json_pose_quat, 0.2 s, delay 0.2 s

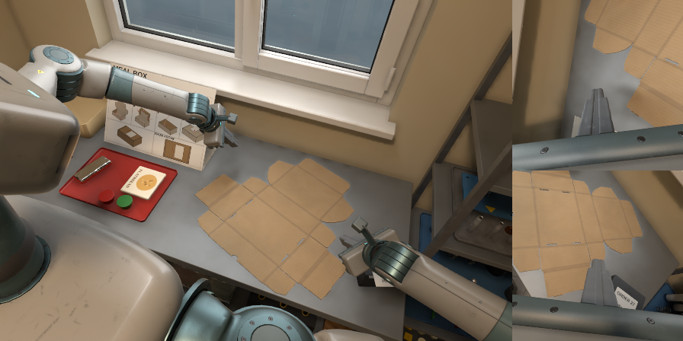R 541 -335 182, 58 32 -75, 70 -66 26, 0. L 796 90 151, 50 -23 -84, -85 -32 -42, 0. Base. Camera -12 -248 968, 65 20 -73, 35 -94 5
{"right": {"position": [0.541, -0.335, 0.182], "rotation": [0.017, -0.839, -0.413, -0.355], "gripper": 0.000}, "left": {"position": [0.796, 0.090, 0.151], "rotation": [0.062, -0.761, 0.582, -0.280], "gripper": 0.000}, "base": [0.000, 0.000, 0.000]}

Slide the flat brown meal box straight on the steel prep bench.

{"right": {"position": [0.584, -0.333, 0.119], "rotation": [0.035, -0.978, -0.113, -0.173]}, "left": {"position": [0.782, 0.062, 0.086], "rotation": [0.002, -0.937, 0.340, -0.081]}}
